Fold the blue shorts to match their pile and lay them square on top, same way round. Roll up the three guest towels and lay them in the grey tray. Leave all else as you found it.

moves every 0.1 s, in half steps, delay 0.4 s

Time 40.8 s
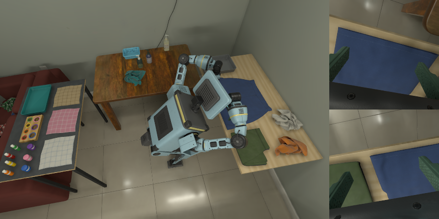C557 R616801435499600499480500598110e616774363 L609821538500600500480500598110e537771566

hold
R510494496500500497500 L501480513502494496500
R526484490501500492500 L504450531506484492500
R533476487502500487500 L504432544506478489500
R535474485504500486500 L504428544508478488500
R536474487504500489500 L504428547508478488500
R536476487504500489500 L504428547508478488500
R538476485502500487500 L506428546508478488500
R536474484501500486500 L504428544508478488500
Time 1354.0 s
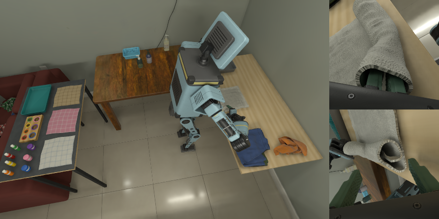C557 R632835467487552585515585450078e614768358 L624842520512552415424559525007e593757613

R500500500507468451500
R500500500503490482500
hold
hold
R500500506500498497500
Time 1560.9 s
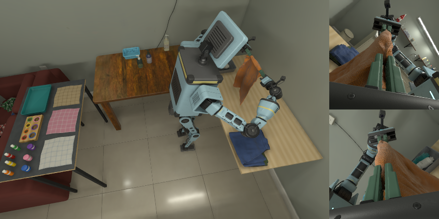C557 R671733486485503599574566509005e632760377 L665733527514502401426434488007e591745618

R506502500497500532500 L506504500495500534500
R504500502497500532500 L506500500495500534500
R506500500495500534500 L506500500495500534500
R504500499496500535500 L504500502494500532500
R504500499498500534500 L504502502494500532500
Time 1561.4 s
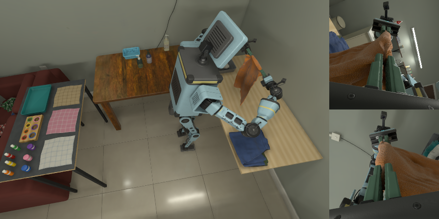C557 R672733486485501599548587506005e632758377 L666733528513501401452413493007e592743618

R506500500497498532500 L506502500495502534500
R504502502495498534500e503484497 L506500500495502534500
R504502502495500534500 L506502500494500532500
R506500500497500532500 L504502502494500532500
R506500500497500532500 L504500502495500531500
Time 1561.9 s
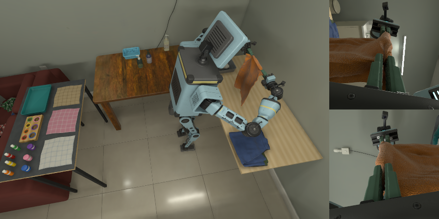C557 R673733486485500599521598504005e633757376 L668733528513500401478402498007e592742617

R506502500497500532500 L506500500495500531500e501486499
R506502500497500532500 L506500500494500532500
R506502500498500531500 L506502500495500531500
R506502500498500531500 L507504502495500531500
R506500500497500530500 L504500502495500531500
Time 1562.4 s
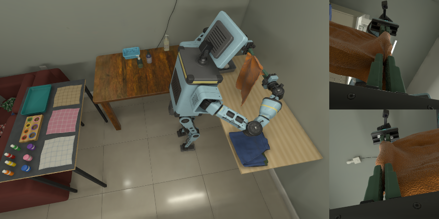C557 R675733486484499599490600499005e633753376 L669733528512498401509400503007e594740617

R506502500497500530500 L504502502495500531500
R504502499497500530500 L504502502495500528500
R503502500497498530500 L506502500495502528500
R504502502497498527500 L506502500495502528500
R506502500497500527500 L504502502496500525500
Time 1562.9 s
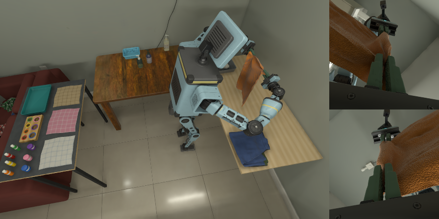C557 R676734486485497599461592496005e634752376 L671734528512497401538408508007e594738616

R506502500497500527500 L503502500496500525500
R503500500497500524500 L503502500496500525500
R503502500499500523500 L503502500497500524500
R506502500499500523500 L504500502496500522500
R506502500499500523500 L504500502496500522500
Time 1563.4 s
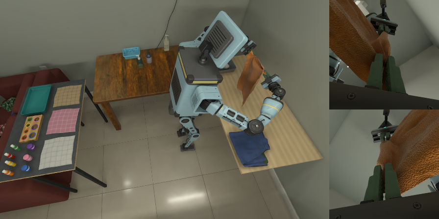C557 R678734487485496599438578493005e634750376 L672734529513496401561422511007e595737616

R503502500497500521500 L503502500497500521500
R503502500497500521500 L503502500497500518500
R503500500497498518500 L503502500497500518500
R503502500499498517500 L504502502496500517500e503490497
L503500500498500510500
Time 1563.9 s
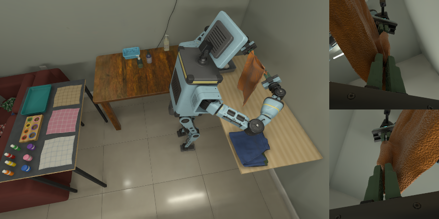C557 R679735487486495599421561492005e634749377 L673735529513495401578439514007e596736615

hold
hold
R500500500499500501500
hold
hold
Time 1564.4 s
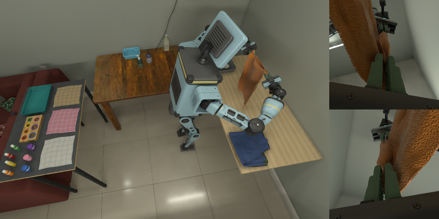C557 R680735487486495599414550490005e635749377 L674735529514495401586450515007e596734615

hold
hold
hold
hold
hold
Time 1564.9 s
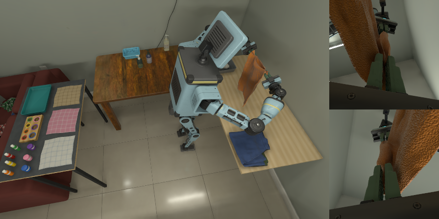C557 R680735487486495599414550490005e635748377 L674735529514495401585450515007e596734615

hold
hold
hold
hold
hold
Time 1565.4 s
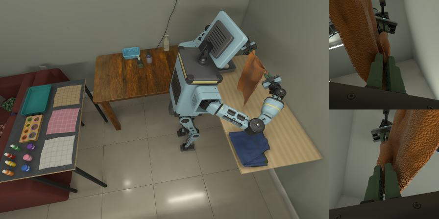C557 R680735487486495599414550490005e635748377 L674735529514495401585450515007e596734615

hold
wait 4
R503500500499500508500 L501502501498502510500
R506502500500500516500 L505504503496502517500
R508504501500498518500 L507504502497500518500
R508506501499498520500 L508506501496500520500
